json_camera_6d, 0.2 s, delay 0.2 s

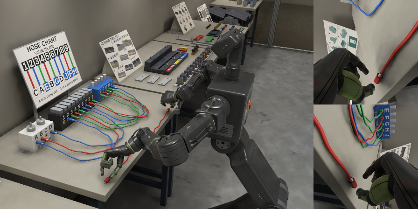R 67 7 2134, 9 39 92, -95 -24 19, 13, tips 15 27 125, 16 67 125, 6 44 75, -10 40 66, -21 39 59. L -205 288 1514, -34 91 -23, 92 27 -28, 12, tips 15 -27 124, 15 -66 125, 6 -43 74, -10 -40 66, -21 -39 60. Base. Camera 1804, 5 -90 -43
{"right": {"position": [0.067, 0.007, 2.134], "rotation": [-0.295, 0.891, -0.346, -0.951, -0.239, 0.194], "gripper": 0.013, "thumb": [0.015, 0.027, 0.125], "index": [0.016, 0.067, 0.125], "middle": [0.006, 0.044, 0.075], "ring": [-0.010, 0.040, 0.066], "little": [-0.021, 0.039, 0.059]}, "left": {"position": [-0.205, 0.288, 1.514], "rotation": [0.191, 0.304, 0.933, 0.921, 0.273, -0.278], "gripper": 0.012, "thumb": [0.015, -0.027, 0.124], "index": [0.015, -0.066, 0.125], "middle": [0.006, -0.043, 0.074], "ring": [-0.010, -0.040, 0.066], "little": [-0.021, -0.039, 0.060]}, "base": [0.000, 0.000, 0.000]}

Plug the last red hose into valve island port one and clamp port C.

{"right": {"position": [0.066, 0.032, 2.145], "rotation": [-0.300, 0.890, -0.343, -0.949, -0.242, 0.202], "gripper": 0.011, "thumb": [0.015, 0.028, 0.125], "index": [0.016, 0.066, 0.125], "middle": [0.006, 0.044, 0.075], "ring": [-0.011, 0.040, 0.066], "little": [-0.021, 0.038, 0.059]}, "left": {"position": [-0.205, 0.311, 1.528], "rotation": [0.186, 0.302, 0.935, 0.924, 0.269, -0.271], "gripper": 0.000, "thumb": [0.017, -0.044, 0.120], "index": [0.018, -0.050, 0.121], "middle": [0.006, -0.043, 0.071], "ring": [-0.010, -0.040, 0.063], "little": [-0.020, -0.039, 0.056]}, "base": [0.000, 0.000, 0.000]}
